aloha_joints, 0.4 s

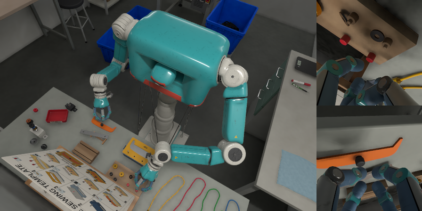R joints -10 15 -8 133 26 -88 -30, 343 -231 909, 46 31 -83, 53 66 53, 14, tips 0 -14 123, 14 0 123, 0 14 123, -14 0 123. L joints 42 34 -59 100 20 -68 57, 533 134 911, 63 -13 -77, -74 18 -64, 0, tips 0 -23 85, 18 0 123, 0 -18 123, -19 0 123. Torso joints 552. Base. Camera 680 231 1855, -51 -22 -83, -49 87 8
[0.739, 0.597, -1.024, 1.738, 0.343, -1.183, 1.001, 0.00, 0.000, -0.023, 0.085, 0.018, 0.000, 0.123, 0.000, -0.018, 0.123, -0.019, 0.000, 0.123, -0.179, 0.268, -0.140, 2.327, 0.449, -1.531, -0.519, 0.11, 0.000, -0.014, 0.123, 0.014, 0.000, 0.123, 0.000, 0.014, 0.123, -0.014, 0.000, 0.123, 0.552, 0.000, 0.000, 0.000]

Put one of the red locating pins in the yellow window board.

[0.719, 0.570, -1.020, 1.709, 0.278, -1.169, 1.048, 0.00, 0.000, -0.023, 0.085, 0.019, 0.000, 0.123, 0.000, -0.019, 0.123, -0.019, 0.000, 0.123, -0.149, 0.201, -0.094, 2.243, 0.425, -1.575, -0.387, 0.12, 0.000, -0.013, 0.123, 0.014, 0.000, 0.123, 0.000, 0.013, 0.123, -0.014, 0.000, 0.123, 0.552, 0.000, 0.000, 0.000]
